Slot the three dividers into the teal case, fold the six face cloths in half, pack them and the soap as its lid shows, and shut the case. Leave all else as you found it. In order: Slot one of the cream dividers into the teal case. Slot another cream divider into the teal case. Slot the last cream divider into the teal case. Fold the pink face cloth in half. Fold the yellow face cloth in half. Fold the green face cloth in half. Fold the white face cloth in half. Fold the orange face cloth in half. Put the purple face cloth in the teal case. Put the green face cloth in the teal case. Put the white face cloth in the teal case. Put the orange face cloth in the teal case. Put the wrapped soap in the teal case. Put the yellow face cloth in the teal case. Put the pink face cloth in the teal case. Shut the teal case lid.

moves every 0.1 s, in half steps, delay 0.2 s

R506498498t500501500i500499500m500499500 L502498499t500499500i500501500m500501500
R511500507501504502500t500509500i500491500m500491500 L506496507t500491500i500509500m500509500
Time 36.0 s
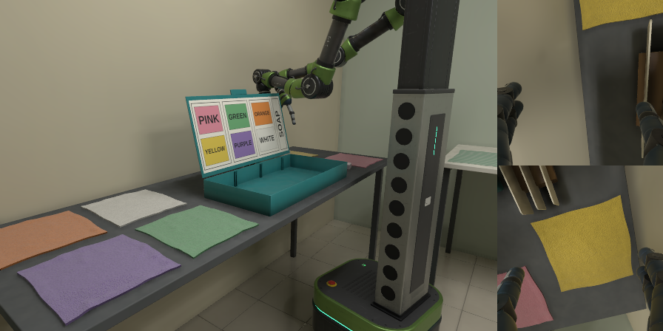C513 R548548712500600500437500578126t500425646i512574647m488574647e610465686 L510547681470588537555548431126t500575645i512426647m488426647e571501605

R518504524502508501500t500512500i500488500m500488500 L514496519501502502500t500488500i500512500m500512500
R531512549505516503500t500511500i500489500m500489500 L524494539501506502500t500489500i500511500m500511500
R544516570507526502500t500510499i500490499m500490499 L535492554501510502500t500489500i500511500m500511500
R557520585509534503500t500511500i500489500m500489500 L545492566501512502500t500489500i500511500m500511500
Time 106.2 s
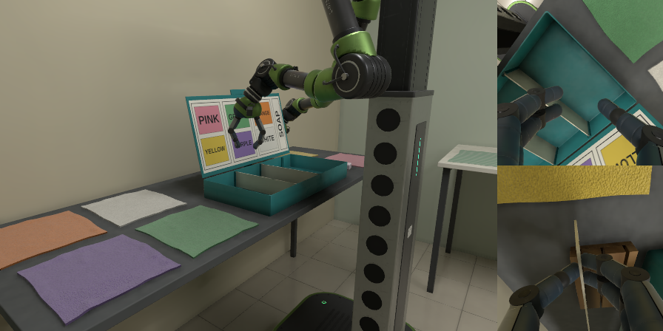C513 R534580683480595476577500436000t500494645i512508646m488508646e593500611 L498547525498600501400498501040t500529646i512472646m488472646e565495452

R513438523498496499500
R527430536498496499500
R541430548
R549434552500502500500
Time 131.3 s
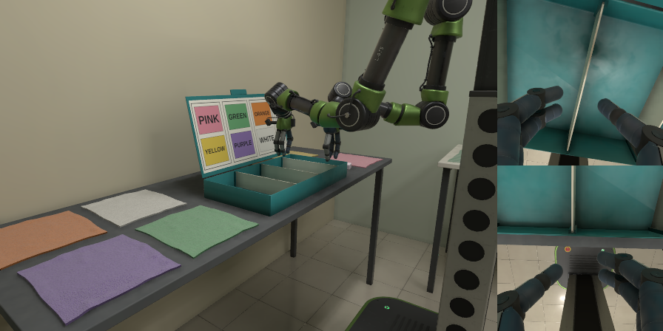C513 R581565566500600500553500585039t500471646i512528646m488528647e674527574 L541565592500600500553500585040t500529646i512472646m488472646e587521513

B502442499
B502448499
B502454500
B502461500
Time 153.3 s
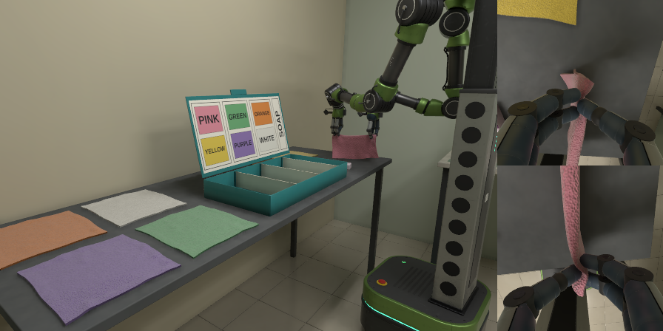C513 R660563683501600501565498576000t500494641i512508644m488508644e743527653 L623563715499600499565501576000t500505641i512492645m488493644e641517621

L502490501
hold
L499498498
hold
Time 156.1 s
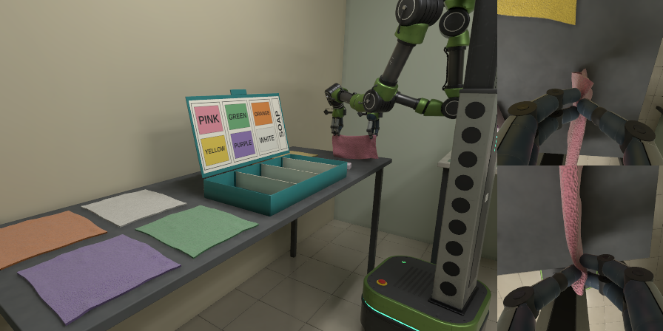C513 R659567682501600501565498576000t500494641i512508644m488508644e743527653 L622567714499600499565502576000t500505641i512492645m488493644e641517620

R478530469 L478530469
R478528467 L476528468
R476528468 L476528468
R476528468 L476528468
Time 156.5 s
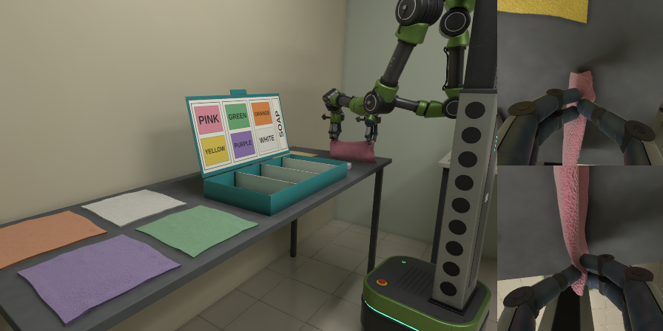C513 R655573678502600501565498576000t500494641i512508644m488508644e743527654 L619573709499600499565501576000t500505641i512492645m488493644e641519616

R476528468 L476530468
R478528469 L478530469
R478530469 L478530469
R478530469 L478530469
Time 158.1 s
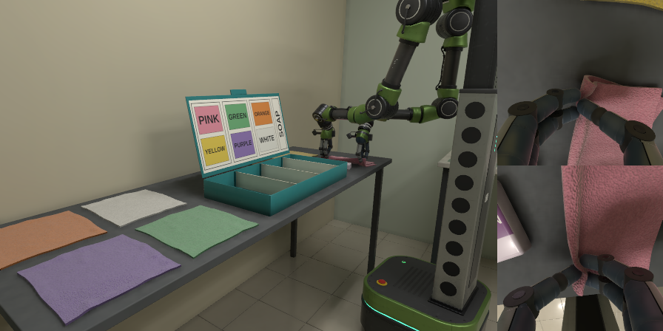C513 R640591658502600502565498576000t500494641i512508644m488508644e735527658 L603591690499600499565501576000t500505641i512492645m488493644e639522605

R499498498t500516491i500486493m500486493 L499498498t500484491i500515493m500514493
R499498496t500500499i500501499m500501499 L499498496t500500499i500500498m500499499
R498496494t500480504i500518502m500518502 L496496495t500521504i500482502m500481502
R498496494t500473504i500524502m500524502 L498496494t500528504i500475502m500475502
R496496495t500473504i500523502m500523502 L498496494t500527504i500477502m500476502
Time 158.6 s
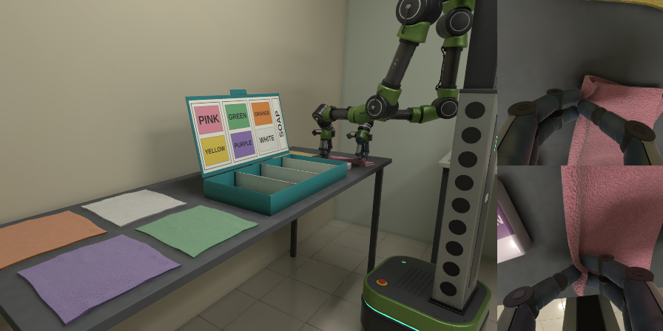C513 R639591658501600501565498576000t500492641i512510644m488510644e735527658 L603591689499600499565501576000t500506641i512491645m488491644e639522605

R496496495t500486501i500513501m500513501 L498496494t500514501i500487500m500487500
R498496494t500496500i500505500m500505500 L496496495t500505500i500495500m500495500
R498494494i500501500m500501500 L496494495i500499500
R499484496 L499482496
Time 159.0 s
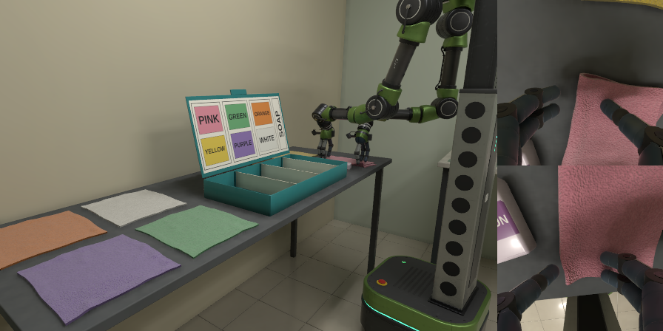C513 R639590657501600501565498576050t500466645i512532646m488532646e735527658 L602590689499600499565501576049t500534646i512468647m488468646e639523605

R499470496 L501468498
R501450498 L502450499
R502434499 L502434501
R506426505 L506426505
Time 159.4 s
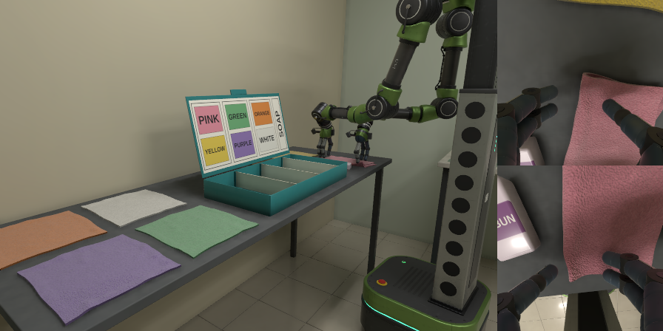C513 R638587656501600501565498576051t500466645i512533646m488533646e735527658 L602587688499600499565501576051t500535645i512467647m488467646e639523604

R509422508 L509422508
R512424513 L512424513
R515428516 L515426516
R515440516 L515440516
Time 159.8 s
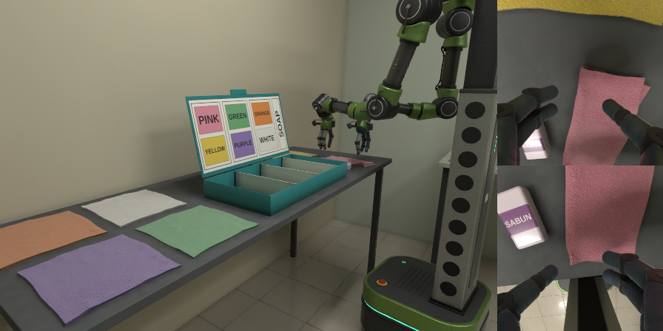C513 R639575657501600501565498576051t500466645i512533646m488533646e735527658 L602575689499600499565501576051t500535645i512467647m488467646e640523604

R514456513 L514454513
R509474508 L508474506
R505488503
hold
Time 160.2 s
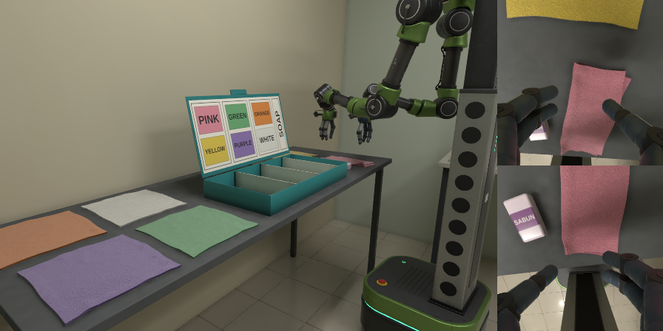C513 R641565660501600501565498576051t500466645i512533646m488533646e735527658 L605565692499600499565502576051t500535645i512467647m488467646e639522607

hold
hold
L502498499 B500504496
B501516484
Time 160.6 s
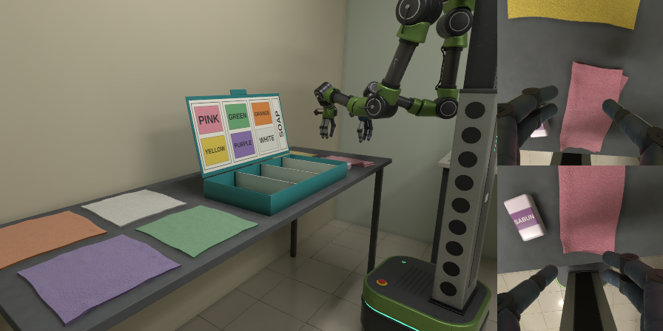C513 R641564660501600501565498576051t500466645i512533646m488533646e735527658 L605564692499600499565502576051t500535645i512467647m488467646e639522607

B502531469
B503544456
B504550451
B504549452
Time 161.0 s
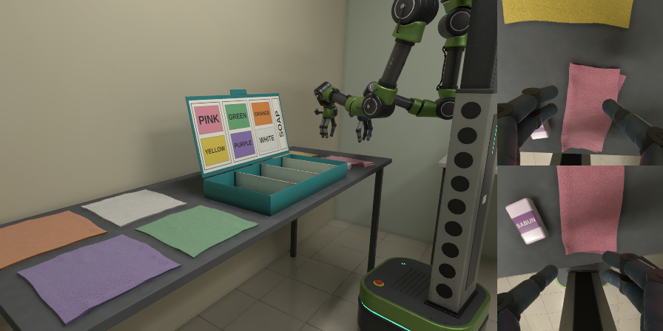C513 R638564659501600501571499571051t500466645i512533646m488533646e730527648 L604564693499600499571502571051t500535645i512467647m488467646e631522605

B503540460
B502526474
B503510487
B509504485
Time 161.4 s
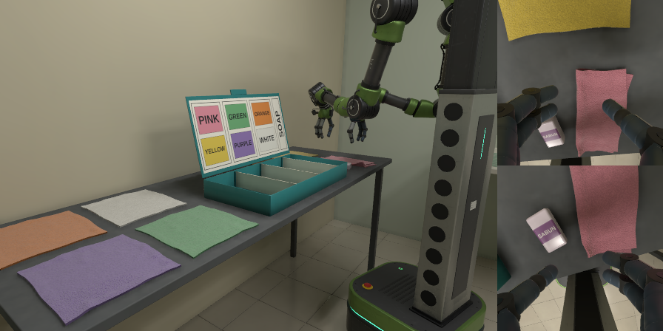C513 R629564654502600501578497562051t500466645i512533646m488533646e722527635 L600564693500600499578501562051t500535645i512467647m488467646e618522603

B521508471
B534515454
B542519443
B545521438
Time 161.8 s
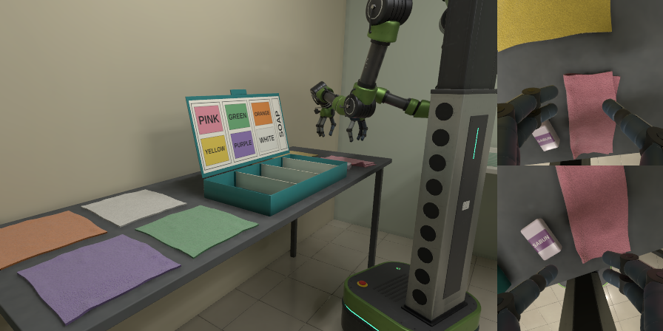C513 R631564664501600501583499555051t500466645i512533646m488533646e718527636 L605563705498600499583502555051t500535645i512467647m488467646e612522614

B543520441
B535516451
B523510467
B510504485
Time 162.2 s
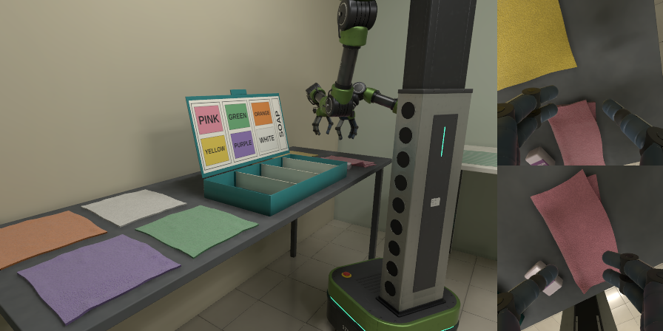C513 R625565685502600500591498541051t500466645i512533646m488533646e710527641 L606565729499600499591501541051t500535645i512467647m488467646e601522637

hold
hold
hold
hold
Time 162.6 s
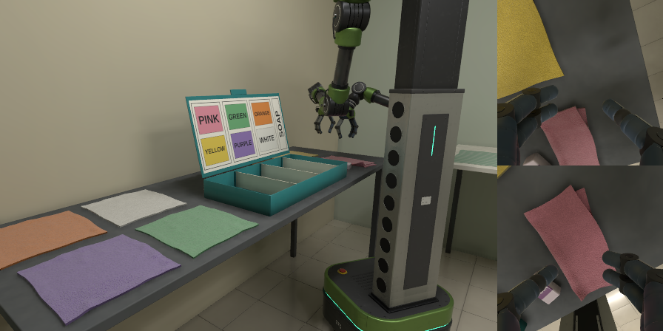C513 R627564686502600501592498538051t500466645i512533646m488533646e709527642 L609563731498600500592502538051t500535645i512467647m488467646e600522640

hold
hold
hold
hold
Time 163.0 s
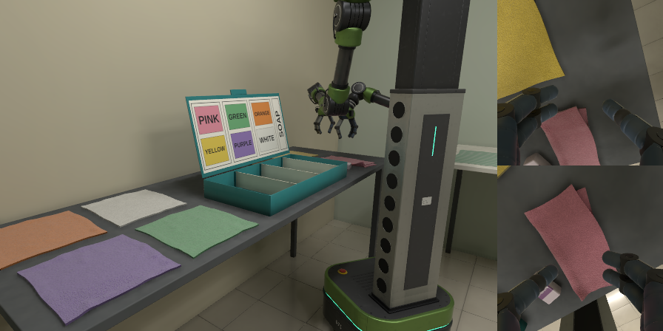C513 R626564687502600500592498538051t500466645i512533646m488533646e709527642 L608564732499600499592501538051t500535645i512467647m488467646e600522640

R488500501500496500500 L482498497500496500500
R469504509500492500500 L460502499501492502500
R445506518500486500500 L428508505502486501500
R430510523500482500500 L407512504502482501500
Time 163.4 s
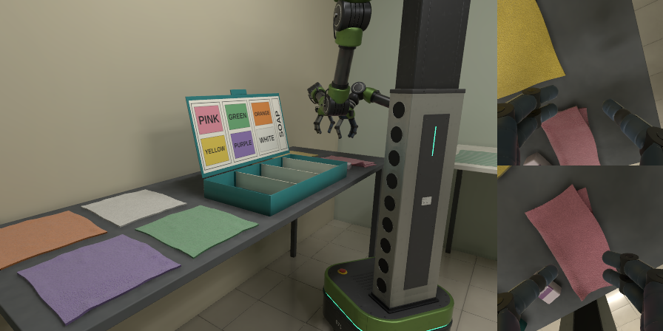C513 R625564687502600501592498540051t500466645i512533646m488533646e707527643 L606564731498600499592502540051t500535645i512467647m488467646e599522640

R420512526500480500500 L394514502502480501500
R416514525501480502500 L392514501503480503500
R416516525501480502500 L392516501503480503500
R418518526501478502500 L392518503503478503500
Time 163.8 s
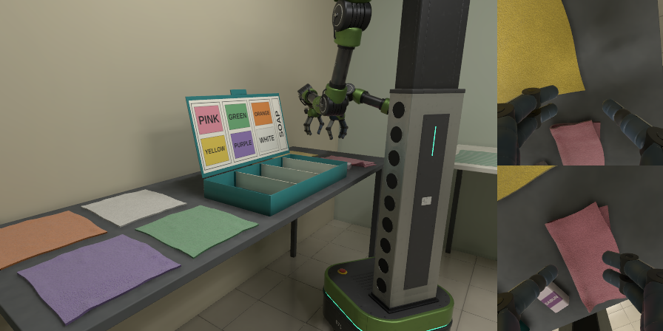C513 R612567692502600501587498550051t500466645i512533646m488533646e695526651 L589567733498600500587502550051t500535645i512467647m488467646e595522640

R419520528501478502500 L392522503503478503500
R419524530501478502500 L395524504503478503500
R419528530501480502500 L395528504503478503500
R421532530500480500500 L399530505502480501500
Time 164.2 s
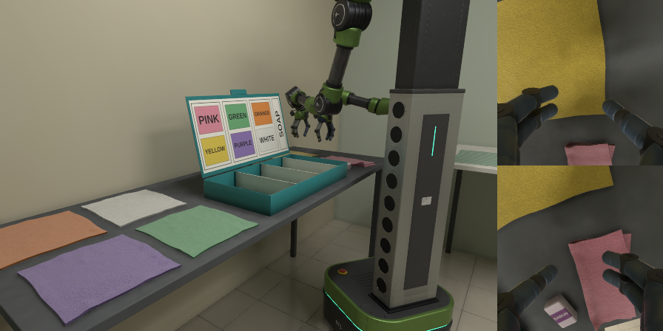C513 R599570696502600501580498560051t500466645i512533646m488533646e685523658 L572570733497600502580502559051t500535645i512467647m488467646e591521641

R433532528501482502500 L413532503501482502500
R445530525501484502500 L428530503501484502500
R456530519501486502500 L442532501501486502500
R461530518501488502500 L451532502501488502500
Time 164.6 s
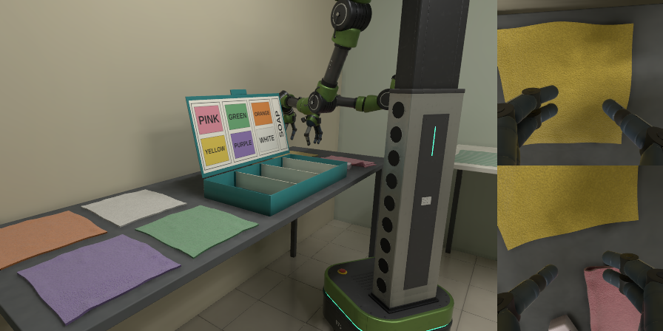C513 R584576702502600501572498569051t500466645i512533646m488533646e669515667 L554576734496600502572502569051t500535645i512467647m488467646e584518644

R463536517501490502500 L456536500501490502500
R468538518501490502500 L461536501501490502500
R475534514 L469532501
R484526509502494499500 L480526502500494500500
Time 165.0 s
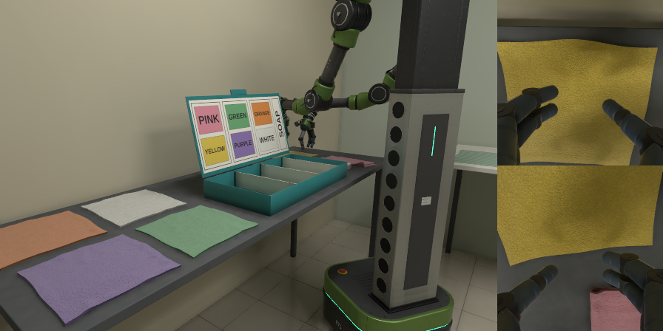C513 R577583705501600501567498574051t500466645i512533646m488533646e660509673 L545583735495600502567502574051t500535645i512467647m488467646e580516647

R493514504 L490516501
hold
R504500499501500502500
R504498499
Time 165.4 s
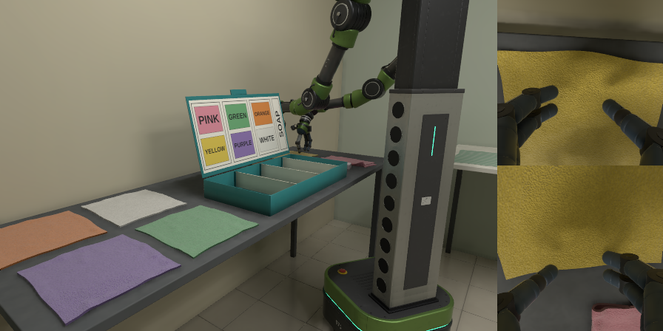C513 R575587707502600502565498576051t500466645i512533646m488533646e656504675 L542587735496600501565502576051t500535645i512467647m488467646e578515648

hold
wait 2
L504498499
R504496499
hold
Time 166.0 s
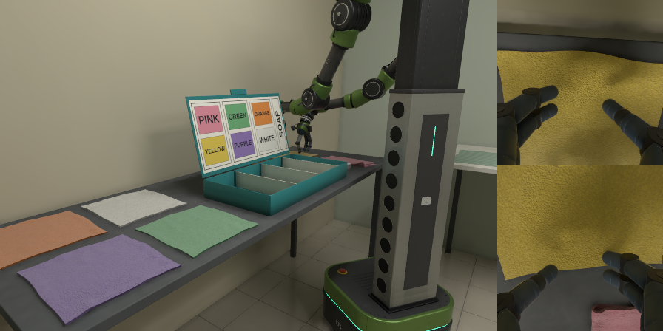C513 R575587707501600502565498576051t500466645i512533646m488533646e656505675 L542587735496600501565502576051t500535645i512467647m488467646e578515648

L504496499
hold
hold
hold
R501510502 L500510500
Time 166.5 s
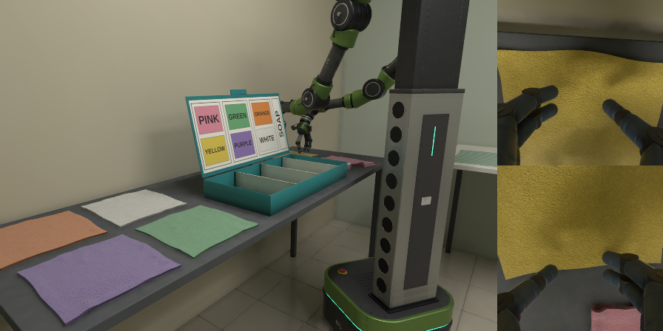C513 R575586707501600502565498576051t500466645i512533646m488533646e656505675 L543586735496600501565502576051t500535645i512467647m488467646e579515648

R501522504 L498520501
R501530504 L497530503
R501530504 L495530504
R502530501 L497528503
R502526501 L498526501
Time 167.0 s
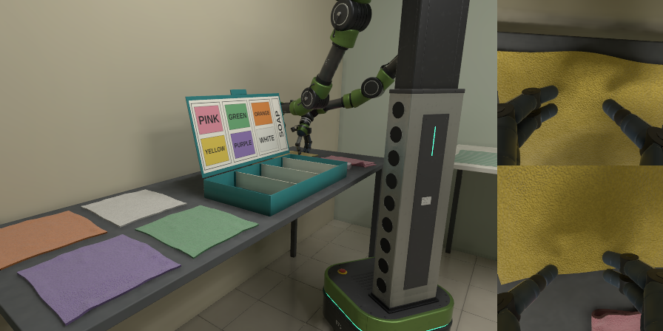C513 R575590708501600502565498576051t500466645i512533646m488533646e654502677 L542590736496600501565502576051t500535645i512467647m488467646e577514650

R504520499 L501522498
R504512499 L503514497
L504506499
Ri500499500 Lt500499500
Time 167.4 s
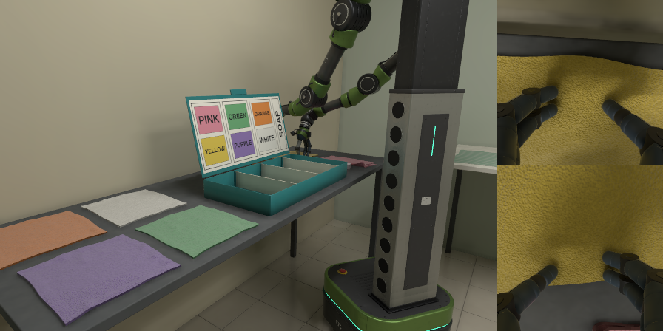C513 R575595708501600502565498576051t500466645i512534646m488534646e650498680 L541595736496600501565502576051t500535645i512467647m488467646e576513652

Rt500500501
Rt500502500i500497500m500497500 Lt500498500i500502500m500503500
Rt500510498i500492499m500492499 Lt500491499i500508499m500507499
Rt500520495i500484497m500484497 Lt500481495i500515497m500515497
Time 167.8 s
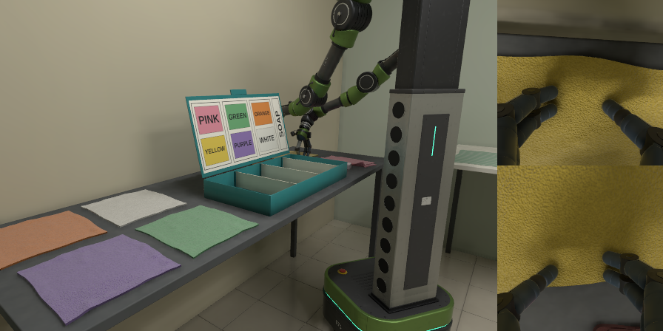C513 R575595708501600501565499576050t500466645i512533646m488533646e649497680 L541595736495600502565502576050t500534645i512467647m488466646e576513652

Rt500527491i500479495m500479495 Lt500474492i500521495m500521495
Rt500518494i500484496m500484496 Lt500481494i500515496m500518496
Rt500506500i500492499m500492499 Lt500494500i500507500m500511499
Rt500498503i500499501m500498501 Lt500502503m500504501
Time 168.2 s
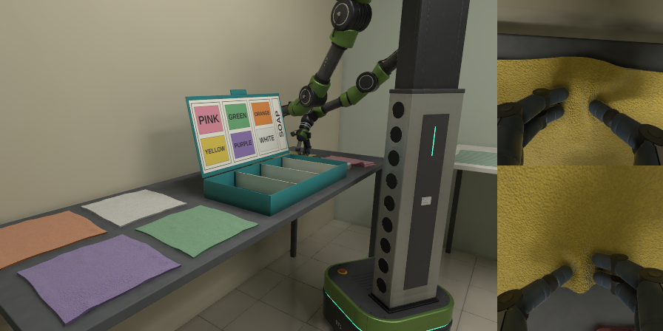C513 R575596708501600502565498576009t500490638i512516643m488516643e649497680 L541596736496600501565502576011t500511639i512484643m488481643e576513652

R505498496t500493504i500504502m500503502 Lt500507504i500496502m500498502
Rt500487505i500510503m500510503 Lt500513504i500490502m500492502
Rt500483504i500514503m500514503 Lt500516504i500486503m500488503
Rt500484504i500513503m500514503 Lt500515503i500487503m500487503
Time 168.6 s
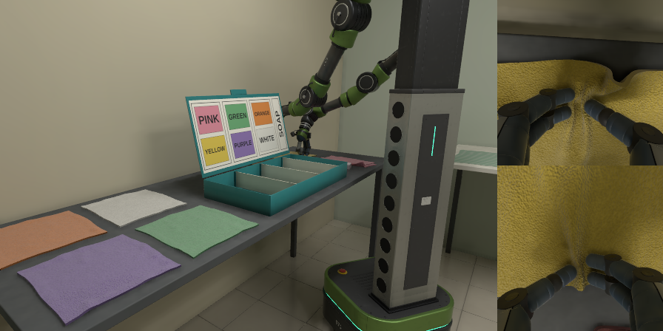C513 R575596708501600502565498576015t500485642i512517644m488516644e650497680 L541595736495600501565502576016t500517643i512483644m488483644e576513652

Rt500485502i500512502m500513502 L501502498t500513502i500489502m500488502
Rt500487502i500510502m500511502 Lt500511502i500491501m500489502
Rt500488502i500509502 Lt500510502i500492501m500490502
Rt500495501i500503501m500504501 Lt500504501i500498500m500497501
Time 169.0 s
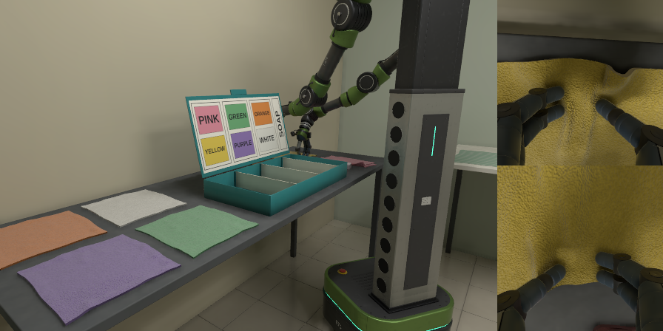C513 R575595708501600502565498576037t500473645i512527646m488528646e650497680 L541595736495600502565502576038t500528645i512472646m488473646e576513652

Rt500504500i500496500m500497500 Lt500495499i500506499m500504499
Rt500510498i500491498m500492499 Lt500488497i500511498m500509498
Rt500514496i500488497m500489497 Lt500482495i500515497m500514497
Rt500512497m500490498 Lt500486496
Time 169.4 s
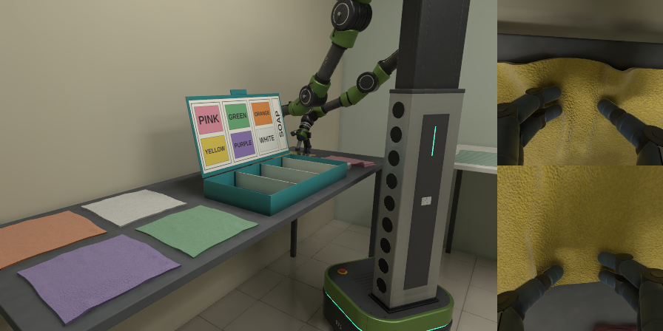C513 R575595708501600502565498576036t500474645i512527646m488527646e650497680 L541595736496600502565502576036t500526645i512474646m488473646e576513652

Rt500505499i500494499m500493499 Lt500494499i500506499m500509499
Rt500499501i500498500m500497500 Lt500501502i500502501
Rt500497502i500499501 Lt500503502i500500501m500504500
Rt500495502i500501501m500500501 Lt500506502i500496501m500500501
Rt500492502i500504501m500503501 Lt500510502i500493501m500497501
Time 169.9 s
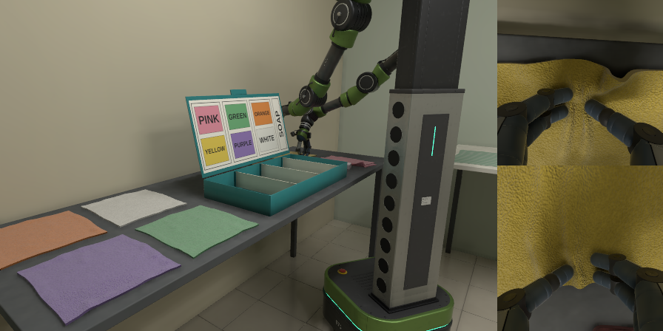C513 R575595708501600502565498576020t500484642i512520645m488521645e650497680 L541595736495600501565502576016t500514642i512483645m488480645e576513652

Rt500491502i500505501 Lt500510503i500492502m500496501
Rt500491502i500505501m500504501 Lt500509502i500493501m500495501
R503502497t500492502i500506501 Lt500508502i500494501
Rt500499501i500501501m500500501 Lt500506502i500497501m500497501
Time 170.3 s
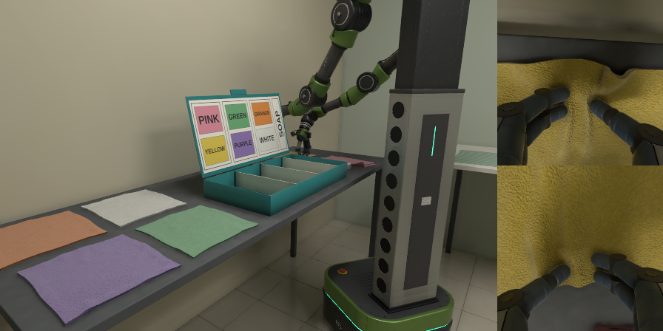C513 R575595708501600502565498576026t500479644i512522645m488523646e650497680 L541595736495600501565502576026t500521644i512478646m488478646e576513652

Rt500505500i500496500m500496500 Lt500504501m500498501
Rt500510497i500491498m500492498 Lt500497500i500503500m500502500
Rt500511497i500490498m500491498 Lt500491498i500507499m500506499
Rt500514494i500487496m500487496 Lt500484494i500513496m500512497
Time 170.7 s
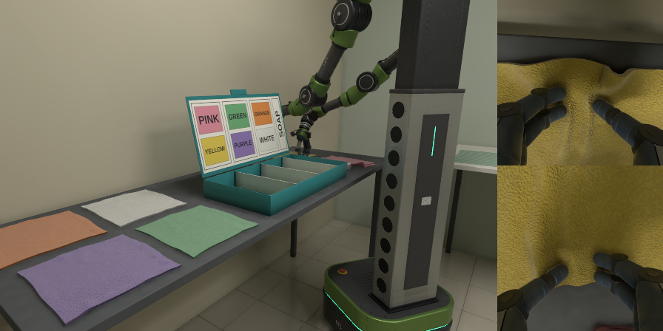C513 R575595708501600502565498576026t500479644i512522646m488522646e649497680 L541595736495600502565502576029t500523645i512476646m488478646e576513652

Rt500508498i500491498m500491498 Lt500477490i500519494m500518494
Rt500506498i500492498m500492498 Lt500479490i500519493m500521493
Rt500501501i500497500m500497500 Lt500489496i500511497m500514496
Rt500498502i500500501m500499501 Lt500497500i500505499m500507498
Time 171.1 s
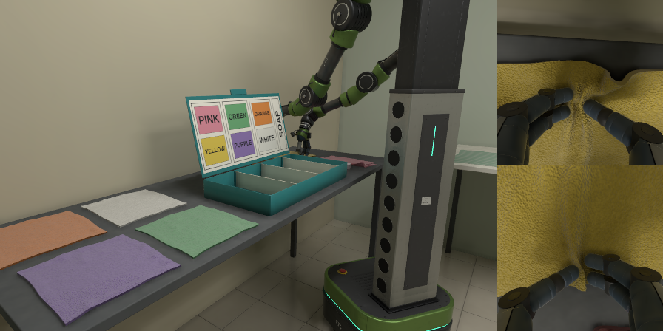C513 R575596708501600502565498576003t500492640i512511643m488513644e649497680 L541596736496600501565502576001t500506639i512489643m488487643e576513652

Lt500500502i500502500m500504499
Rt500497502i500501501m500500501 Lt500502502i500501500m500503500
Rt500499501i500500501m500499501 Lt500501502
Rt500504499i500497499m500496499 Lt500499501i500503500m500505499
Rt500509497i500493498m500492498 Lt500496499i500506499m500508498
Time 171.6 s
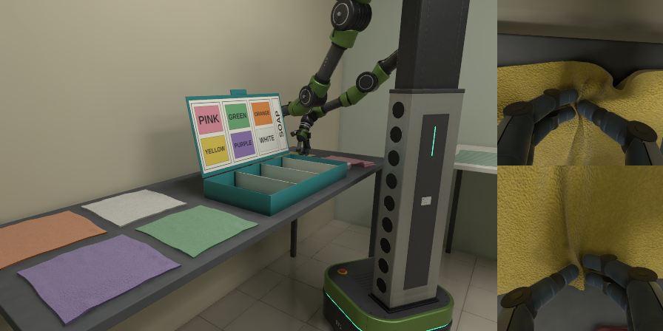C513 R575595708501600502565498576004t500490642i512511644m488512645e649497680 L541595736495600501565502576000t500506641i512490644m488488644e576513652

Rt500518491i500485494m500484494 Lt500487494i500513495m500515494
Rt500521488i500482492m500480491 Lt500482489i500518491m500520491
Rt500520488i500482492 Lt500481489i500518491m500520491
Rt500520488m500482492
hold
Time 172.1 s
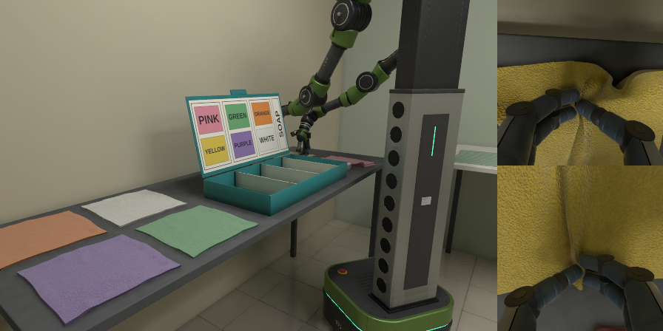C513 R575596708501600502565498576000t500494641i512507644m488509644e649497680 L541595736495600501565502576000t500503640i512491644m488490645e576513652

Lm500520491
Ri500483492 Li500518492
Rt500521488
R506494498 L504496499i500518491m500520490
R504488499 L504490499t500483490i500518491
R504478499t500521487m500482491 L504480499i500518491m500520490
R503470497i500482491 L502470499t500483490i500518491
R505462496 L502462499m500519490
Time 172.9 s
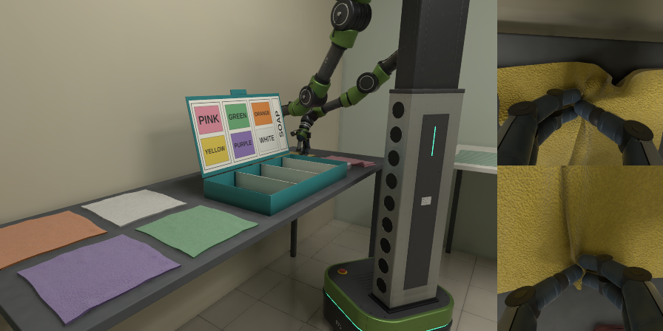C513 R575595708501600502565498576000t500494642i512507644m488508644e651499679 L541595736496600501565502576000t500501639i512494644m488492645e576513651

R505458496 L501458498
R505452496 L501452498
R503446497 L501446498t500483490
R505442496 L504440499
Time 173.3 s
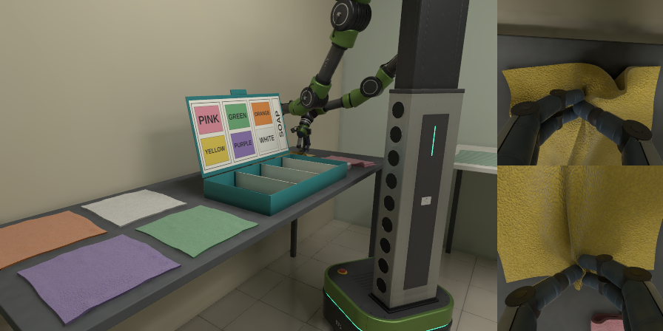C513 R575588708501600502565498576000t500494642i512507644m488508644e655504676 L541588736495600501565502576000t500501639i512496643m488493645e578514649

R507440496 L505438496m500519490
R510440493 L507438496i500516492
R510440493 L508440493m500520490
R510440493 L508440493
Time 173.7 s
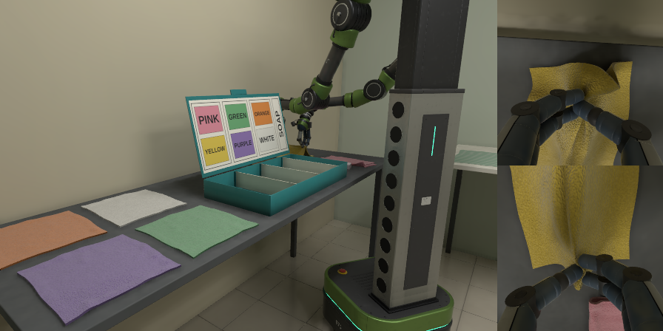C513 R575580708501600502565498576000t500494642i512507644m488508644e658506674 L542580736496600502565502576000t500501640i512496643m488493645e578515648

R510440493 L508440493t500483489
R510440493 L510440493t500482489
R510444491 L510442493
R510452493 L509450495i500516491
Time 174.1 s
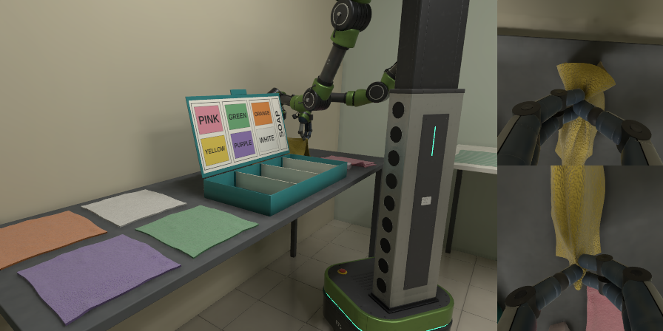C513 R577568707501600502565498576000t500494642i512507644m488508644e661509672 L543568735495600502565502576000t500501640i512496644m488493645e580516646

R508464493 L507462496m500520489
R507478496 L505478496
hold
hold
